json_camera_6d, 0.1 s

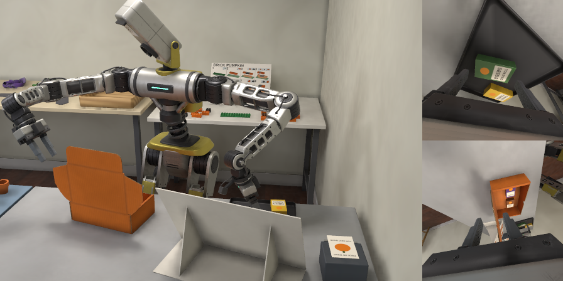R -567 52 1546, 51 85 12, 35 -33 87, 45. L 157 240 1597, 37 83 42, -22 -36 91, 102. Base. Camera 853, 0 -93 -36
{"right": {"position": [-0.567, 0.052, 1.546], "rotation": [-0.783, 0.404, 0.472, 0.355, -0.333, 0.874], "gripper": 0.045}, "left": {"position": [0.157, 0.240, 1.597], "rotation": [-0.905, 0.423, -0.050, -0.218, -0.358, 0.908], "gripper": 0.102}, "base": [0.000, 0.000, 0.000]}

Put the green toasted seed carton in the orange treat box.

{"right": {"position": [-0.567, 0.052, 1.546], "rotation": [-0.783, 0.404, 0.472, 0.354, -0.334, 0.874], "gripper": 0.045}, "left": {"position": [0.158, 0.260, 1.603], "rotation": [-0.905, 0.422, -0.054, -0.220, -0.356, 0.908], "gripper": 0.102}, "base": [0.000, 0.000, 0.000]}
